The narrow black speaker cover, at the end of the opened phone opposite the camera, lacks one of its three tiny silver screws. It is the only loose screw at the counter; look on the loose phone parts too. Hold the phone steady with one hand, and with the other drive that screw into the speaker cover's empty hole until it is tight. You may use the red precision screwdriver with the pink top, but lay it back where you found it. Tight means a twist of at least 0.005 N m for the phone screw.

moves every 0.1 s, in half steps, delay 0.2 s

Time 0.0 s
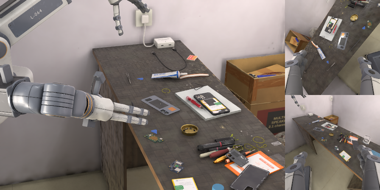C528 R489652507546552572587490451126t500425646i512574647m488574647e440624475 L494644666547588502441533426126t500575645i512426647m488426647e447601652

hold
R500504500 L501504502
R500514500e500516500 L500514500e500516500
R500528500e500530500 L500528500e500530500
R500542500e500542500 L500542500e499542498
R500552500e500550500 L501552502e499550498
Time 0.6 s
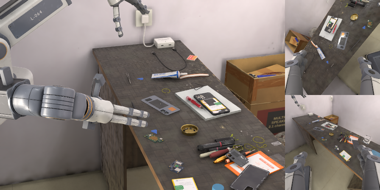C528 R489656507546552572587490451126t500425646i512574647m488574647e440628475 L494648666547588502441533426126t500575645i512426647m488426647e447605652

R501548502e500548500 L501550502e500548500
R501538502e500538500 L500540500e499540498
R501536502e502536499 L500536500e500538500
R500536500e500536500 L500536500e500538500
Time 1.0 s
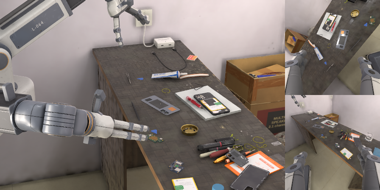C528 R489666507546552572587490451126t500425646i512574647m488574647e440637476 L494658666547588502441533426126t500575645i512426647m488426647e447614652

R500536500e500538500 L501536502e500538500
R500540500e500542500 L501542502e500542500
R500542500e500544500 L500544500e500544500
R501538502e500540500 L500538500e500540500
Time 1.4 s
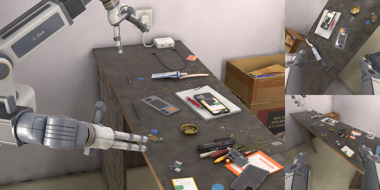C528 R489674507546552572587490451126t500425646i512574647m488574647e440646476 L494666666547588502441533426126t500575645i512426647m488426647e447623652

R501536502e502538499 L500534500e500536500
R501528502e502532499 L501528502e501530502
R500514500e502518499 L501516502e501518502
hold
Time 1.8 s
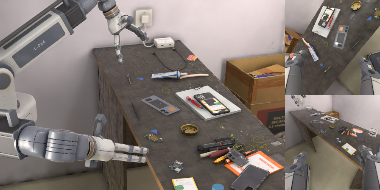C528 R489682507546552572587490451126t500425646i512574647m488574647e440654476 L494674666547588502441533426126t500575645i512426647m488426647e447630652

hold
L500500500
hold
Lt500498500i500502500m500502500
L508500503500496500500t500490500i500510500m500510500
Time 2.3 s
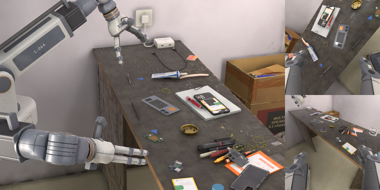C528 R489682507546552572587490451126t500425646i512574647m488574647e440654476 L494674666547588502441533426126t500575645i512426647m488426647e447631652

L519502509500492500500t500488500i500512500m500512500
L539504516497482499500t500489500i500511500m500511500
L562506523497472497500t500492500i500511500m500511500
L584512529497462493500t500494500i500504500m500504500
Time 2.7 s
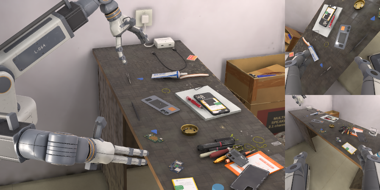C528 R489682507546552572587490451126t500425646i512574647m488574647e440654476 L498675668547588505446532422108t500563646i512438647m488438647e451631653

L603516532496456491500t500495500i500504500m500504500
L615520529497456488500t500499500i500501500m500501500
L621524522498456486500t500494501i500510500m500510500
L621530513497458482500t500499500i500503500m500503500
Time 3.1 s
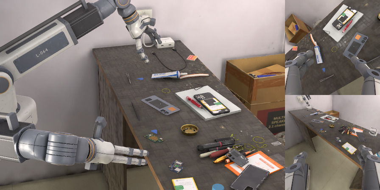C528 R489682507546552572587490451126t500425646i512574647m488574647e440654476 L518678674548586516473533409096t500557646i512444647m488444647e468634653

L622536506496460480500t500498500i500502500m500502500
L623542497497464477500t500485499i500511500m500511500
L623548488496468476500t500501500i500499500m500499500
L623554477495470474500t500503499
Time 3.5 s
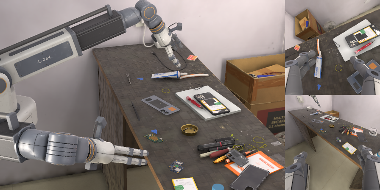C528 R489682507546552572587490451126t500425646i512574647m488574647e440654476 L547686676554579530508531405077t500548646i512453647m488453647e490642650

L624560468493474473500
L623566458492478471500
L622572450491480469500
L609570444490484472500
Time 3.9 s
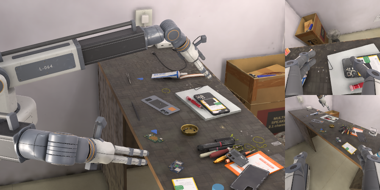C528 R489682507546552572587490451126t500425646i512574647m488574647e440654476 L570697670561571536528524407089t500554646i512448647m488448647e509656642

L592562445489490474500
L565546454491494480500
L543530468494498487500
L522516484
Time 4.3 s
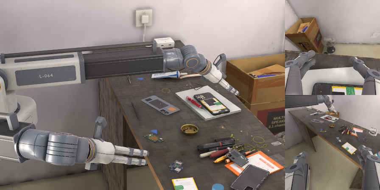C528 R489682507546552572587490451126t500425646i512574647m488574647e440654476 L591710658570561538540511409089t500554645i512448647m488448647e523672632

L507504495499500498500
hold
hold
hold
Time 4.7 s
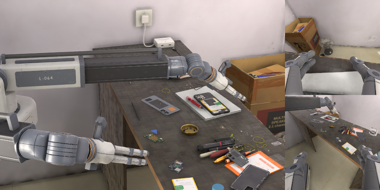C528 R489682507546552572587490451126t500425646i512574647m488574647e440654476 L593712657570560537540510409089t500554645i512448647m488448647e525674630

L501500502
hold
L501500502
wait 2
L500504504
L499510507
L498516512499500498500
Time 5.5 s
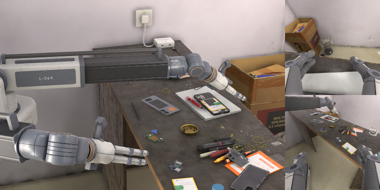C528 R489682507546552572587490451126t500425646i512574647m488574647e440654476 L593712657570560537540510409089t500554645i512448647m488448647e525674631

L497518512
L496518511
L497514508
hold
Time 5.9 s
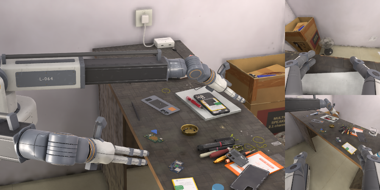C528 R489682507546552572587490451126t500425646i512574647m488574647e440654476 L592716659571560537540509409089t500554645i512448647m488448647e525678633

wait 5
L500498500
hold
hold
hold
L498500501
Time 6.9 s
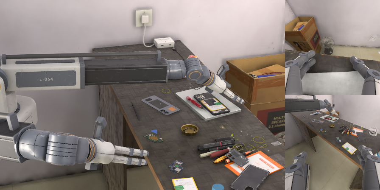C528 R489682507546552572587490451126t500425646i512574647m488574647e440654476 L592717659571560537540509409089t500554645i512448647m488448647e525678633

L499504503
L501508502
L501510502
L500508500
L500508500
L500508500
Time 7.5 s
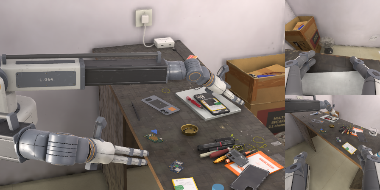C528 R489682507546552572587490451126t500425646i512574647m488574647e440654476 L592718660571560537540509409089t500554645i512448647m488448647e525680633

L500508500
L498508501
L500500500
hold
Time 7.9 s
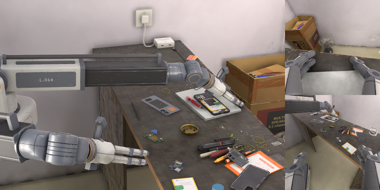C528 R489682507546552572587490451126t500425646i512574647m488574647e440654476 L592720659571560537540509409089t500554645i512448647m488448647e524681633

Lm500499499
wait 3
L499498503
L499496503
L498496501
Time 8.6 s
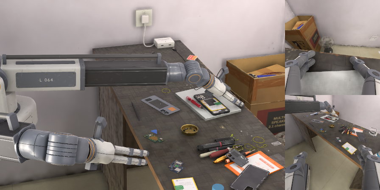C528 R489682507546552572587490451126t500425646i512574647m488574647e440654476 L592719659571560537540509409089t500554645i512448647m488447646e524681633

L497496499
L492498497
L489498494
L488500488500504500500
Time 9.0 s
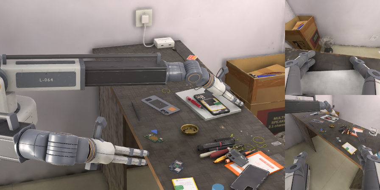C528 R489682507546552572587490451126t500425646i512574647m488574647e440654476 L591719659571560537540509409090t500554645i512448647m488447646e524680633

L491500484500508500500
L492500482500510500500
L491498480500510500500
L490498478500510500500
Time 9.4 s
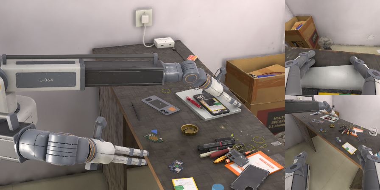C528 R489682507546552572587490451126t500425646i512574647m488574647e440654476 L589719656573560534536509407089t500554645i512448647m488447646e521681632

L491498480500510500500
L491500480500512500500
L491500480500512500500
L491500480500510500500
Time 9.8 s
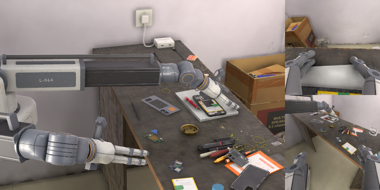C528 R489682507546552572587490451126t500425646i512574647m488574647e440654476 L587719651575560528529509405089t500554645i512448647m488447646e517680630

L491500480498510501500
L493500483498508501500
L495498489500506500500
L497498493500506500500
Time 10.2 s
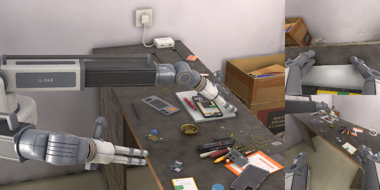C528 R489682507546552572587490451126t500425646i512574647m488574647e440654476 L586719647577560523522509403089t500554645i512448647m488447646e515680630

L498500494m500500501
hold
hold
hold
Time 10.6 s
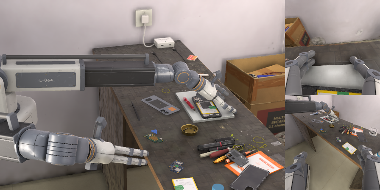C528 R489682507546552572587490451126t500425646i512574647m488574647e440654476 L585719646577560521519509402089t500554645i512448647m488446647e514680629

hold
L499498498500502500500
L498498494500504500500t500501501
L495500489500506500500
L492500486500508500500
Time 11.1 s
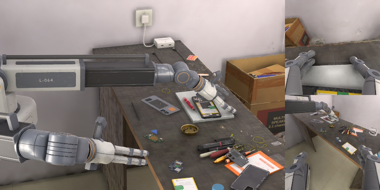C528 R489682507546552572587490451126t500425646i512574647m488574647e440654476 L585719645577560520518509402089t500554646i512448647m488446647e514680629

L491500484500510500500t500501500
L493500483500512500500
L493500483500512500500t500501499
L493498483502510499500
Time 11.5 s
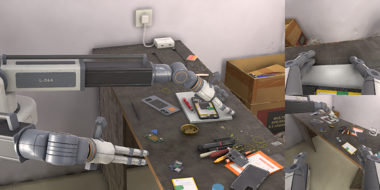C528 R489682507546552572587490451126t500425646i512574647m488574647e440654476 L584719642579560514511509401090t500554646i512448647m488446647e511680629

L493498490500508500500
L497500493500506500500
hold
hold
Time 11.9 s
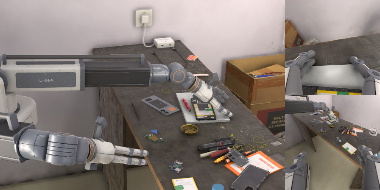C528 R489682507546552572587490451126t500425646i512574647m488574647e440654476 L582719639579560510506509401090t500554646i512448647m488447647e510680629

hold
L505492502
L512480502
L507460501
L496442500
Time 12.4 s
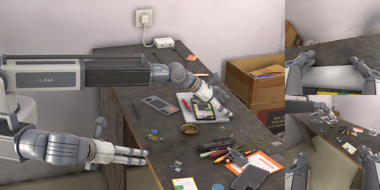C528 R489682507546552572587490451126t500425646i512574647m488574647e440654476 L584717639579560510505509401090t500555645i512448647m488447647e511679629

L480428498t500499500
L469428498
L471442497
L480462500
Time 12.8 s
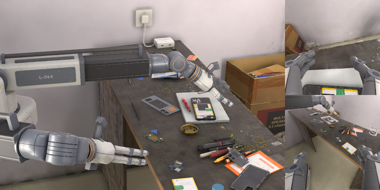C528 R489682507546552572587490451126t500425646i512574647m488574647e440654476 L580704638579560510505509401090t500554645i512448647m488447647e507668629

L491482499
hold
hold
hold
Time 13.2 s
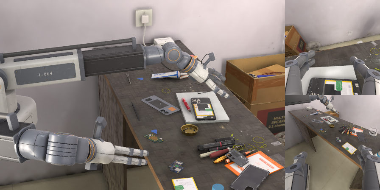C528 R489682507546552572587490451126t500425646i512574647m488574647e440654476 L577699638579560510505509401090t500554645i512448647m488447647e505664628

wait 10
Li500499500
Lt500503501i500496500m500497500
Lt500510502i500489501m500491501
Lt500515501i500485500m500485500
Lt500514500i500485500m500485500
Lt500511499i500489499m500489499
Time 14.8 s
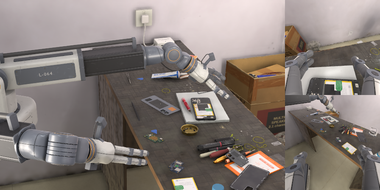C528 R489682507546552572587490451126t500425646i512574647m488574647e440654476 L577699638579560510505509401109t500564647i512437648m488437648e505664628

Lt500507499m500494499
hold
hold
R508498508498500496500t500504500i500496500m500496500 L499500503501502502500t500496500i500504500m500504500
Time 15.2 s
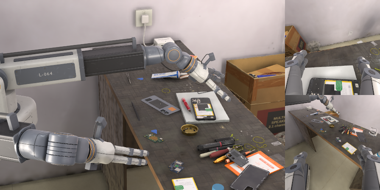C528 R489682507546552572587490451126t500425646i512574647m488574647e440654476 L577699638579560510505509401126t500575646i512426647m488427647e505664628

R518498516499500492500t500512500i500488500m500488500 L497500503504504505500t500488500i500512500m500512500
R534498533496500485500 L493502505508506508500i500511500m500512500
R550498546495500478500t500510499i500490499m500490499 L492504506511508510500t500490499i500511499m500511499
R564498562492500471500t500507499i500490499m500490499 L491504508514512512500t500493499i500511499m500511499
